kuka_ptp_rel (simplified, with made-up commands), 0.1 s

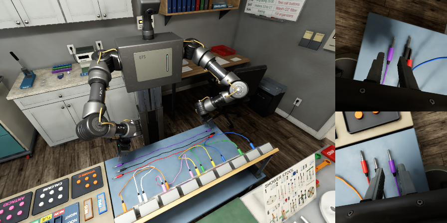R joints 71 19 -137 116 -77 -34 106, 299 -322 88, 1 -43 -90, -100 -4 0, 27. L joints 69 26 -140 122 -75 -40 113, 247 368 88, -4 42 -91, 99 10 1, 27. Torso joints 928. Base. Camera 952 -230 944, -72 27 -64, 36 93 -1

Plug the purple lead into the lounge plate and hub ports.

R: PTP_REL {A1 -1.43, A2 -1.39, A3 -0.43, A4 -2.75, A5 -0.55, A6 0.38, A7 0.07}
L: PTP_REL {A1 -1.38, A2 -1.65, A3 -0.24, A4 -2.81, A5 -0.65, A6 0.84, A7 -0.10}
